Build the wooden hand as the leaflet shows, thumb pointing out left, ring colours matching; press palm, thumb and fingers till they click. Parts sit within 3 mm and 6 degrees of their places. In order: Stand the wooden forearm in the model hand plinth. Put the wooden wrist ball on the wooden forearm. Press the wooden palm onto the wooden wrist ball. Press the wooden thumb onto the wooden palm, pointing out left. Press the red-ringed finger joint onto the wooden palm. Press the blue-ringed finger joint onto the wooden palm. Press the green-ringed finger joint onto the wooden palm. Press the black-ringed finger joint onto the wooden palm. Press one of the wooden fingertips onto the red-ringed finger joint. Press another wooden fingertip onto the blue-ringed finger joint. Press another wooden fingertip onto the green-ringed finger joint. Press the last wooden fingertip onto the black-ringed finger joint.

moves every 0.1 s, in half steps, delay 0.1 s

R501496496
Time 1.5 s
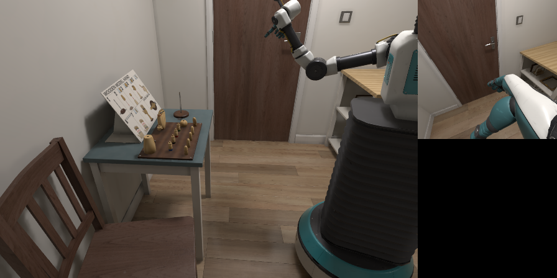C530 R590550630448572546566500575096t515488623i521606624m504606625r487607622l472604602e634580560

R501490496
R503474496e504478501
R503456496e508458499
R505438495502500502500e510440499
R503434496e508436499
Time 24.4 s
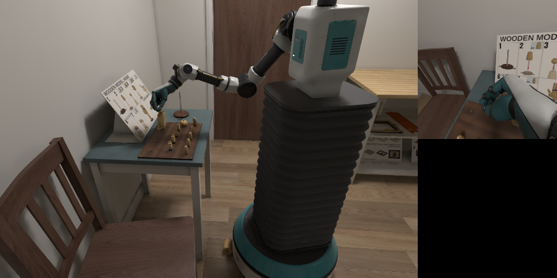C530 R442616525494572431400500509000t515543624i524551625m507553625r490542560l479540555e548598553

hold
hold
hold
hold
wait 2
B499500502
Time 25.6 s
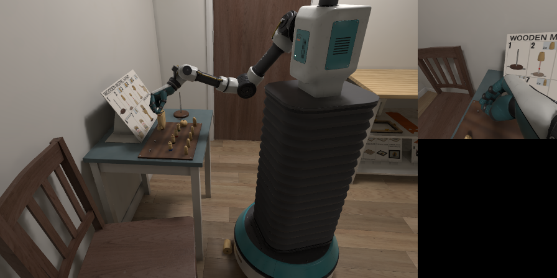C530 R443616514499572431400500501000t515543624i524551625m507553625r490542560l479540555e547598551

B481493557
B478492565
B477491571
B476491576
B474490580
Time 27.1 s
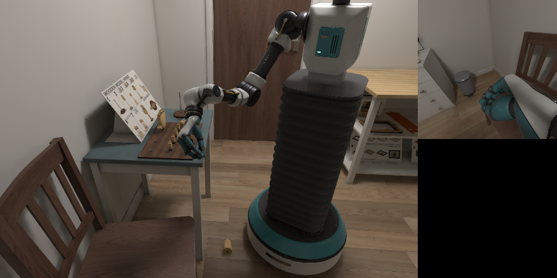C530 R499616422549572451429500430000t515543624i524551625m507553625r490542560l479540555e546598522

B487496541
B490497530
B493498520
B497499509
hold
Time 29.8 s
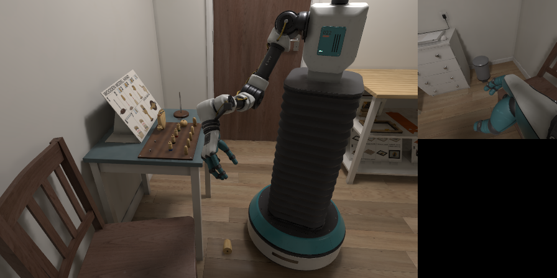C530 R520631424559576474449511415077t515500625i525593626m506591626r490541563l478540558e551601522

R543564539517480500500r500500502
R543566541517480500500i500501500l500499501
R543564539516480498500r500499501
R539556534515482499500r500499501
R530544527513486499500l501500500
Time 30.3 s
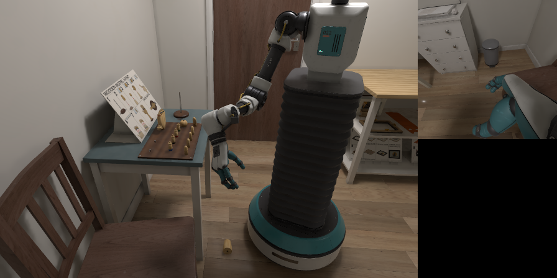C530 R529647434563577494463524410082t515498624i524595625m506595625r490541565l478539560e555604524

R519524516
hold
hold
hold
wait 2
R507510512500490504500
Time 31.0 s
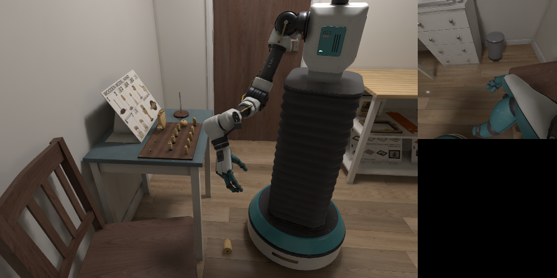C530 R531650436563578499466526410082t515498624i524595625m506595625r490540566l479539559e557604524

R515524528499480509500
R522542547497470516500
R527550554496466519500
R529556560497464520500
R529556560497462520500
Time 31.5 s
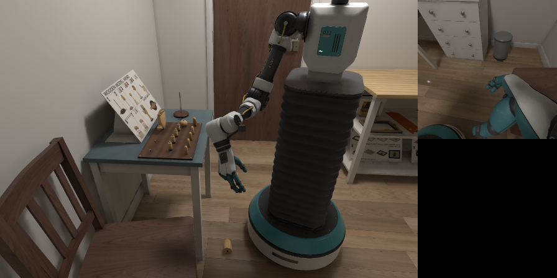C530 R535659445554584509482522404082t515498624i524595625m506595625r490540566l479539559e560607529

R527556560497462520500
R527556560497462520500
R525558561497462520500
R521558561497462520500
R517560562498462522500
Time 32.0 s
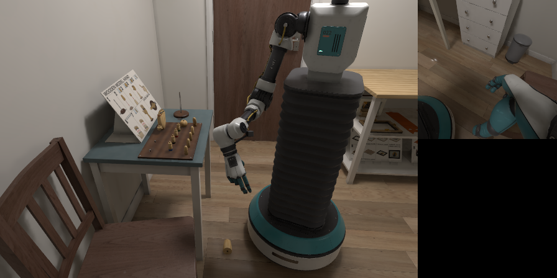C530 R540674460535592521509519402082t515498624i524595625m506595625r490540566l479539559e566610537

R513558562497462520500
R511560562497462520500
R506560562497462520500
R502560561498462522500
R500560562498462522500
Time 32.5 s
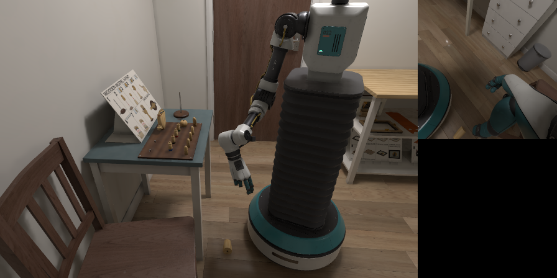C530 R541689475511596525535520409082t515498624i524595625m506595625r490540566l479539559e571611543

R498562563497462520500
R498562563497462520500
R496562562497462520500
R496562562498462522500
R496562563498462522500
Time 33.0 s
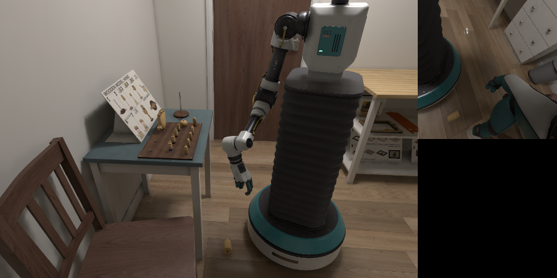C530 R539704490487597523558526423082t515498624i524595625m506595625r490540566l479539559e573611547

R496558563497464520500
R496550553497468516500
R496538540499476513500
R498520522499486509500
R502506510500494504500
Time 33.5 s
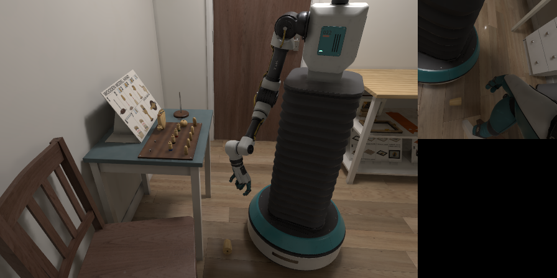C530 R537716502469594515572534439082t515498624i524595625m506595625r490540566l479539559e575612550

hold
R502498499
hold
hold
R500504500e498506501
R500512500e498516501
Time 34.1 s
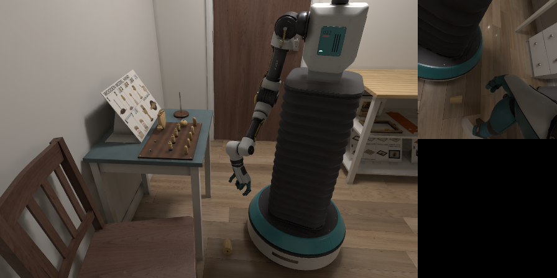C530 R537717502468594515572534440082t515498624i524595625m506595625r490540566l479539559e575612550

R501524502e498526501
R502530499e499536503
R502538499e499544503
R502546499e498548501
R501552502e496550495
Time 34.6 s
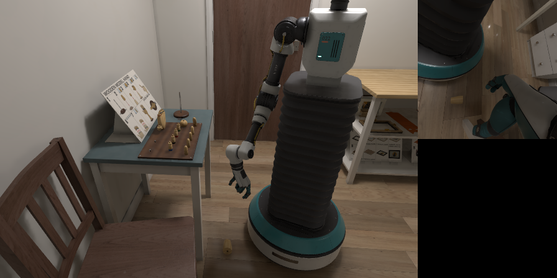C530 R537725503468594515572534440082t515498624i524595625m506595625r490540566l479539559e575620550

R501552502e495548493
R501548502e497546497
R502544499500500500500e498546501
R502542499e499548503
R502542499e499548503
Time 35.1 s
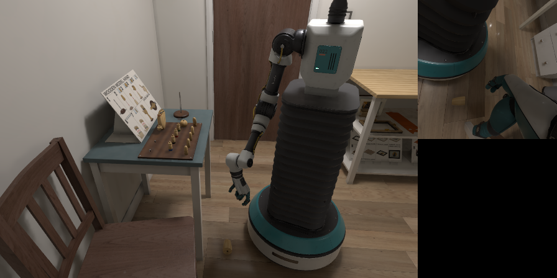C530 R537737503468594515572534440082t515498624i524595625m506595625r490540566l479539559e575631549

R501544502e498548501
R500544500e498548501
R500544500500500500500e498548501
R502544499e498548501
R503542501e499548503
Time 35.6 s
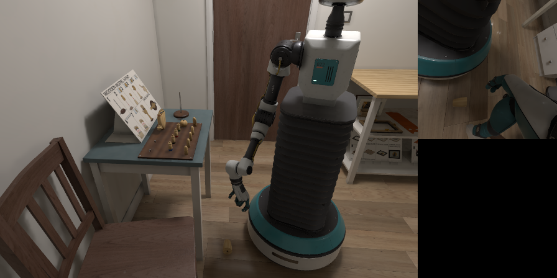C530 R537748503468594515572534440082t515498624i524595625m506595625r490540566l479539559e575643550

R502542499e499548503
R501542502e498548505
R501542502e498548505
R501542502e498548505
R503542501502500499500e499548503
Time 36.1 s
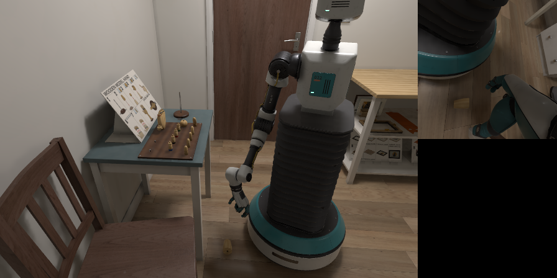C530 R538759504468594515573534440082t515498624i524595625m506595625r490540566l479539559e575654551

R502544499e498550501
R502544499e497550503
R501546502e498550505
R501544502e498550507
R501546502e498552505
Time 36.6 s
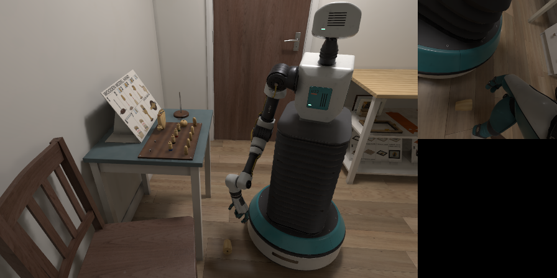C530 R538771504469594516573535441082t515498624i524595625m506595625r490540566l479539559e574666551

R502546499e498552505
R500546500e498552505
R500544500e498552505
R501542502e497550508
R503544501e498550505
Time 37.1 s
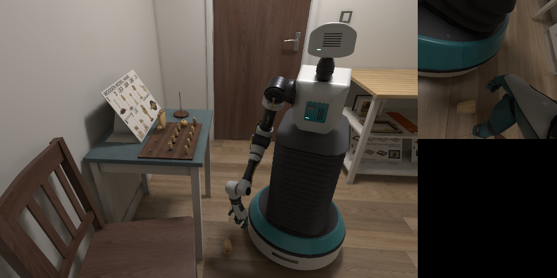C530 R538782504469594516573535441082t515498624i524595625m506595625r490540566l479539559e574678553

R500544500e498550505
R499544498e496550506
R499544498e496552506
R501542497498500501500e497552508
R499540498e497550508
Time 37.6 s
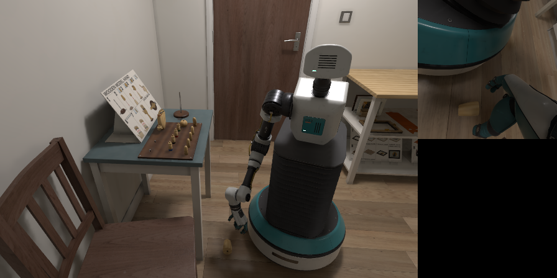C530 R538793504469594516573535441082t515498624i524595625m506595625r490540566l479539559e573690554

R499534496e495546510
R499528496e494544513
R499520496e495534510
R499510498498500501500e498520505
R499502496
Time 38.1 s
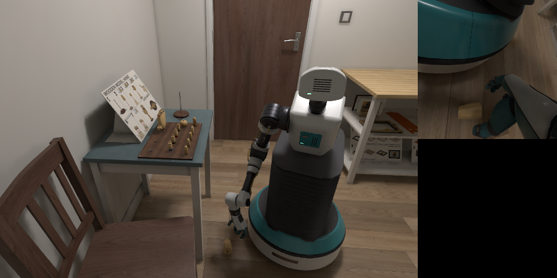C530 R537800503468594515573534440082t515498624i524595625m506595625r490540566l479539559e572699557

hold
hold
hold
R501498502
hold
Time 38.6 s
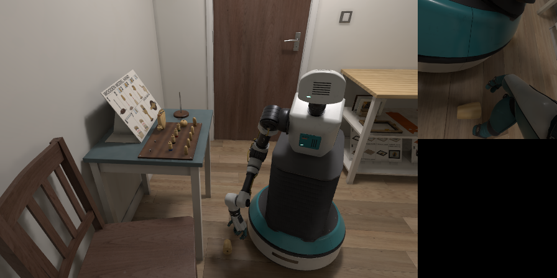C530 R537800502468594514572534440082t515498624i524595625m506595625r490540566l479539559e572699557

B498497506
B494490519
B489481536
B485473552
B483467562
B481463568
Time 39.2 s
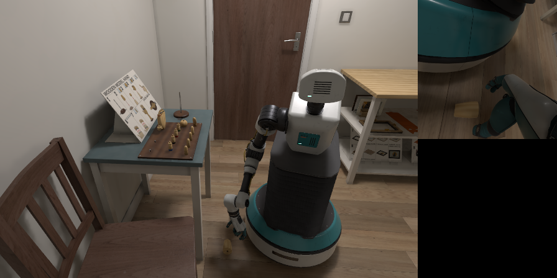C530 R535800499467594511579534449082t515498624i524595625m506595625r490540566l479539559e561699558

B481463568
B483467561
B487474549
R502498500 B491483533
B496493515
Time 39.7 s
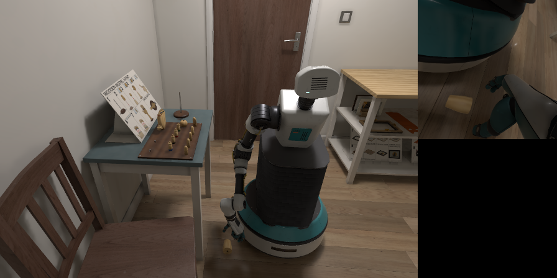C530 R531801494465594503588534467082t515498624i524595625m506595625r490540566l479539559e546699557

hold
hold
hold
hold
R500516512498492500500
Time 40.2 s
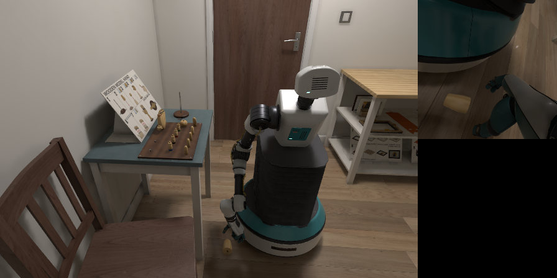C530 R531801493465594503588534468082t515498624i524595625m506595625r490540566l479539559e546699556

R501534524496484498500
R503550534494480498500
R501554536494478498500
R501558536494476498500
R497558532494476498500
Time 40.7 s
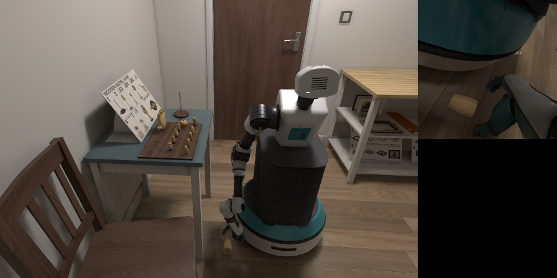C530 R531811499466594495592532479082t515498624i524595625m506595625r490540566l479539559e546701554

R495556524496482498500
R490554514496490500500
R488548504498496500500
R486542500
R490522496
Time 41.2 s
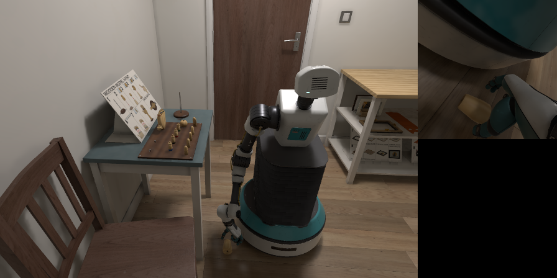C530 R529824503468594489594531488082t515498624i524595625m506595625r490540566l479539559e545704543

R496508498
hold
hold
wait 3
R500498500
hold
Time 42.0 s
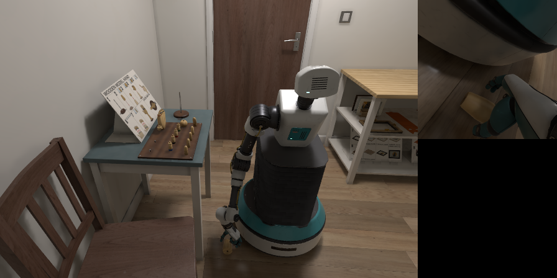C530 R528827503468594489594531488082t515498624i524595625m506595625r490540566l479539559e545705540

hold
hold
R496504498t500506500i500494500m500495500
R494514498
R492520496t500506500i500494500m500495500
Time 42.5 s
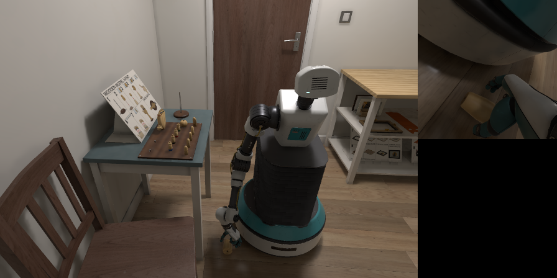C530 R528828502468594489594531488074t515502624i524591625m506592625r490540566l479539559e545705538

R492520498t500506500i500494500m500495500
R492518498t500506500i500494500m500495500
R492516498t500505500i500494500m500495500
Rt500505500i500495500m500495500
Rt500505500i500495500m500495500
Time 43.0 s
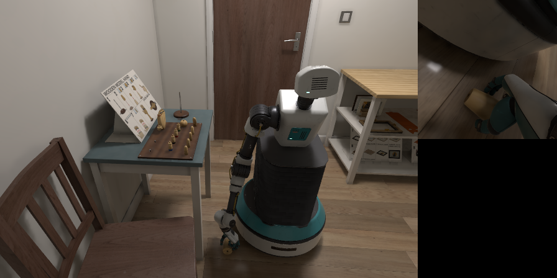C530 R526833502468594489594531488059t515510624i524583625m506585625r490540566l479539559e543707527

R500496502t500505500i500495500m500495500
Rt500504500i500495500m500495500
Rt500504500i500495500m500495500
Rt500504500i500495500m500495500
Ri500499500m500499500
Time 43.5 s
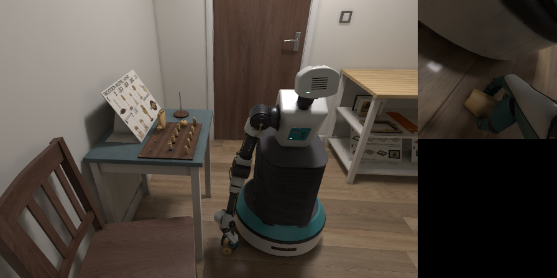C530 R526833502468594489594531488049t515514624i524577625m506579626r490540566l479539559e543707527

Rt501511499i499497500m500496499r500500498l500500498
Rt501518497i499494499m500494498r500500497
Ri499493499m500492498l501500497
Rt501518497i499490498m500490498r500500497
Rr500500497l501500498
Rl500500498
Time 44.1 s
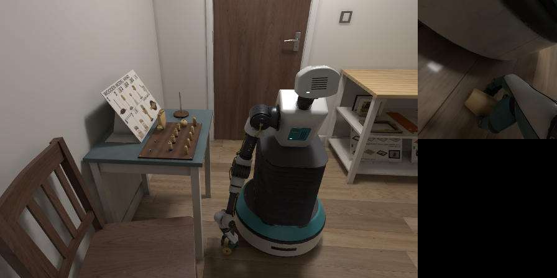C530 R526833502468594489594531488047t515516624i523576625m506579625r490540562l479539556e543707527

Rr500500497l500500498
hold
R500490500i500491499r500501497l500501498
R500480500
R500470502
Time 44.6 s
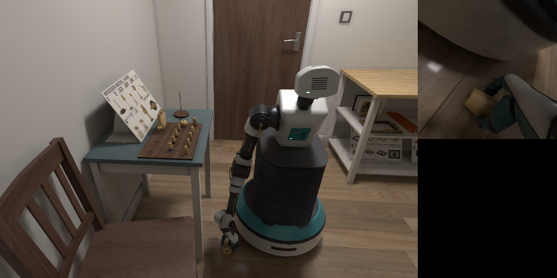C530 R526832502468594489594531488047t515516624i524576625m506578625r491541558l479540553e544706530

R500464500r499501498l500501498
R502456500
R504446500
R506434500
R506424500r500502499
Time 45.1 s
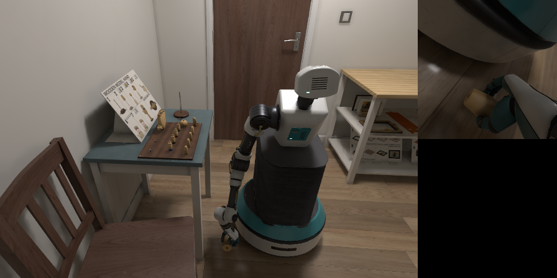C530 R526823502468594489594531488047t515516624i524576625m506578625r490542556l478541551e543703546

R506420500
R506418500
R506422500
R506432500
R504450500
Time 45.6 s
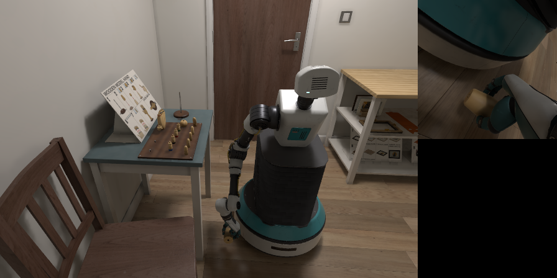C530 R528805502468594489594531488046t515516624i524576625m506578625r490543556l478541551e541696561

R502472500
hold
hold
hold
R508476482500508498500
R513452460500516494500
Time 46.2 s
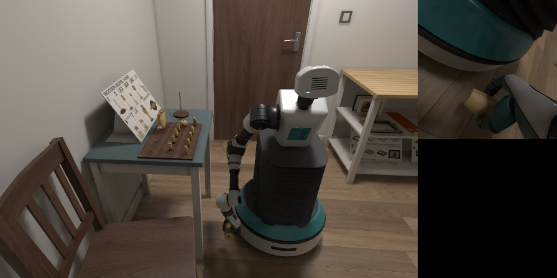C530 R528800502468594489594531488046t515516624i524576625m506578625r490543556l478541551e540694563

R521428438500524492500
R524418429500528490500
R528410423498532490500
R528408421498534490500
R526408421498534490500
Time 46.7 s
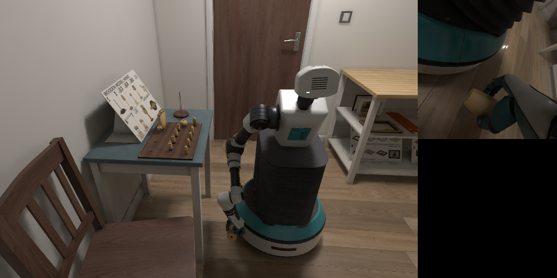C530 R533783487473596495592524468046t515516624i524576625m506578625r490543556l478541551e537693562

R526408421500532490500
R524408423500532490500
R522406422500534490500
R518406424498534488500
R514404424498534488500
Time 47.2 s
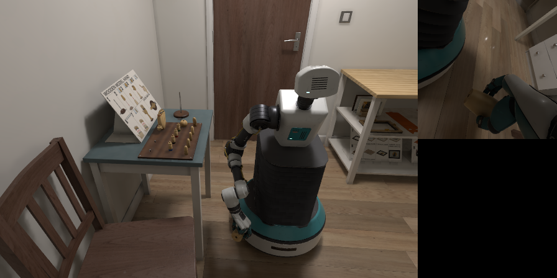C530 R539762468481598501581516444046t515516624i524576625m506578625r490543556l478541551e536697556

R510402426498534490500
R508400426500536490500
R506398428500536488500
R502398428498536488500
R500398428498536488500
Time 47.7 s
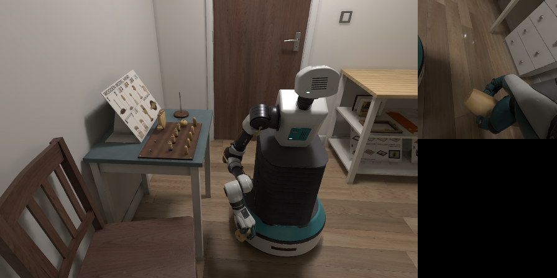C530 R542740451491600504563509423046t515516624i524576625m506578625r490543556l478541551e532700543

R499400430498536490500
R498398428500536488500
R501400430500536488500
R501398430498536488500
R501400432498536490500
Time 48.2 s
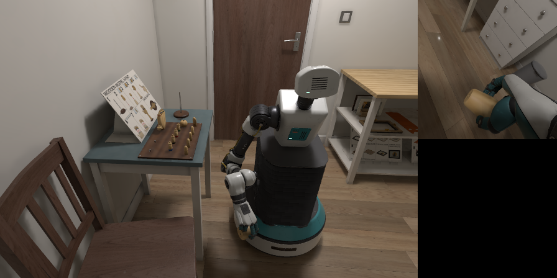C530 R541717434502600504538503408046t515516624i524576625m506578625r490543556l478541551e531703522

R501398430498536490500
R501402432500534490500
R501414440500530490500
R499432456500524494500
R501460476500514496500
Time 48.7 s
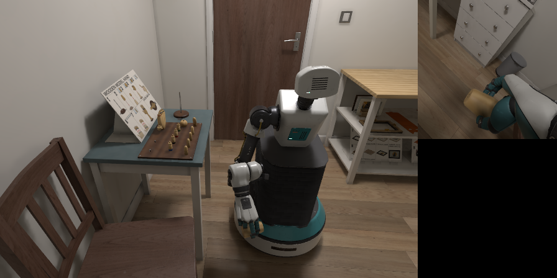C530 R541695418511599502512500401046t515516624i524576625m506578625r490543556l478541551e539702496

R502480492
R502494500
hold
hold
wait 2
R500490502
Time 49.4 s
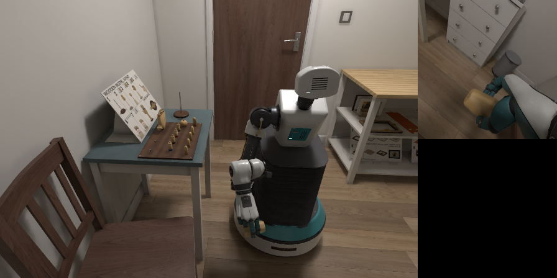C530 R541692416512599501507500400046t515516624i524576625m506578625r490543556l478541551e540701493

R500480502498500500500e502484502
R500470500e506472504
R502460500e510458508
R502458502e512450510
R502448502498500500500e512440512
